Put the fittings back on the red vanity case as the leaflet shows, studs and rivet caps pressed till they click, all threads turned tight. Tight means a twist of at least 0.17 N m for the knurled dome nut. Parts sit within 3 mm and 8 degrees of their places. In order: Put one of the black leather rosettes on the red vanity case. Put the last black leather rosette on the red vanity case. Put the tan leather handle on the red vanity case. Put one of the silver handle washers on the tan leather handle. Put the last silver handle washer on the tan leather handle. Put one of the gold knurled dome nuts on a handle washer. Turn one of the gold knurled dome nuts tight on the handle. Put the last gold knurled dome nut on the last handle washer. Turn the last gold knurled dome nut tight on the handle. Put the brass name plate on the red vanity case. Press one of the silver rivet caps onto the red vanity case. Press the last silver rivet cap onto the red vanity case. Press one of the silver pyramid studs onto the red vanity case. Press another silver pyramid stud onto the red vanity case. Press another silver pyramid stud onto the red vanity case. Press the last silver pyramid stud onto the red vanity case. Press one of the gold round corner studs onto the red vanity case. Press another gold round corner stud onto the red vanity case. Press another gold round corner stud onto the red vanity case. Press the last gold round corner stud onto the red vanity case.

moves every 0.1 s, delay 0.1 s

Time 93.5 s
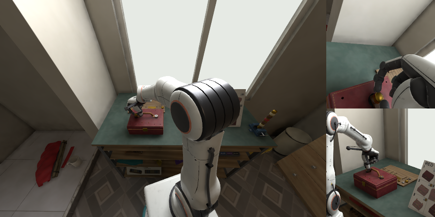C543 R449649391498600502435498576000t512551654i539579657m509563599r486559588l469558579e520538288

Rt504504498i495496497
Rt506503498i495496497
Rt507503498i494496497
Rt508503498i494496497
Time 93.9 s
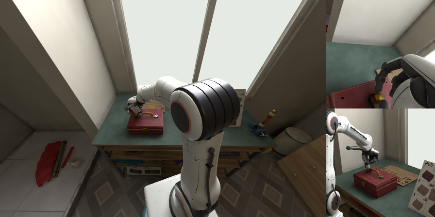C543 R449649391498600502435498576002t515549655i536581658m509563599r486559588l469558579e520538288

Rt507504497i493496496
Rt507504497
Rt507505497i496495497
Rt504499499i497500499
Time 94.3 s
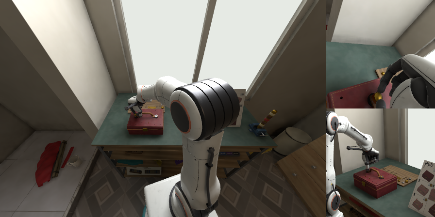C543 R450649391498600502435498576005t521547655i528583657m509563599r486559588l469558579e520538288

Rt502497500i498502500
Rt501495500i500505500
Rt498496500i502504500
Rt493499500i507502500
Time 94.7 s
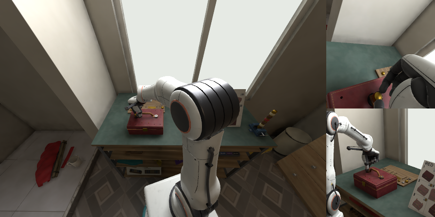C543 R450650391498600502435498576011t524543655i526587657m509563599r486559588l469558579e520538288

Rt488503500i512497500
Rt487507500i513494500
Rt491507500i508493500
Rt496507499i501493499
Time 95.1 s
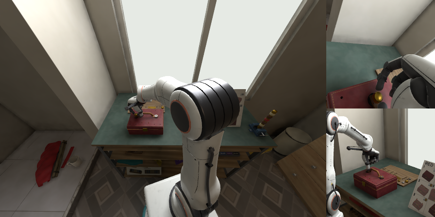C543 R449649391498600501435498576006t513546655i540584657m509563599r486559588l469558579e520538288

Rt500508498i496493498
Rt503509498i495493498
Rt503505499i496495498
Rt504504499
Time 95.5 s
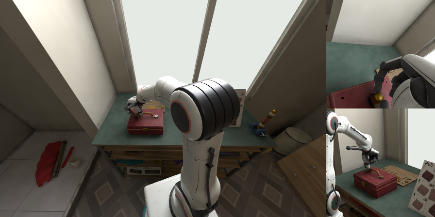C543 R449649391498600502435498576000t512551655i539579658m509563599r486559588l469558579e520538288

Rt505503498i495496497
Rt507503498i494497497
Rt507503498i493497497
Rt507503498i493496497
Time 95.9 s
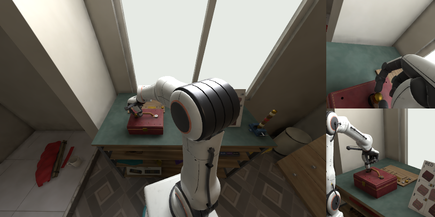C543 R449649391498600502435498576002t516549655i535582658m509563599r486559588l469558579e520538288

Rt508504497i494495496
Rt507504497i495495496
Rt506505498i497495497
Rt503499499i498501499
